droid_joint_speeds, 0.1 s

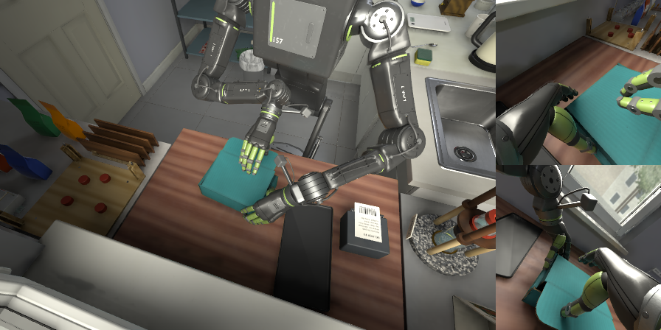R joints 39 10 -80 117 -15 -100 74, 396 58 147, 33 3 -94, 94 7 33, 96, tips 16 -12 122, 21 102 125, 5 106 126, -13 107 122, -28 104 102. L joints 39 38 -51 88 72 -54 22, 490 106 74, -31 -45 -84, -92 35 16, 96, tips 16 14 122, 21 -106 124, 4 -106 125, -12 -107 122, -28 -101 104. Torso joints 458. Base. Camera 782 245 770, -48 -29 -83, -50 86 -1

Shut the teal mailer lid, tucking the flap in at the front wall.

[-0.19, 0.09, -0.26, -0.19, -0.42, 0.26, 0.25, 0.00, -0.003, 0.022, 0.007, 0.000, 0.000, 0.000, 0.000, 0.000, 0.000, 0.000, 0.000, 0.000, 0.000, 0.000, 0.000, 0.00, 0.00, 0.00, -0.01, 0.00, 0.00, 0.00, 0.06, -0.003, -0.012, 0.004, 0.000, 0.000, 0.000, 0.000, 0.000, 0.000, 0.000, 0.000, 0.000, 0.000, 0.000, 0.000, 0.000, 0.000, 0.000, 0.00]
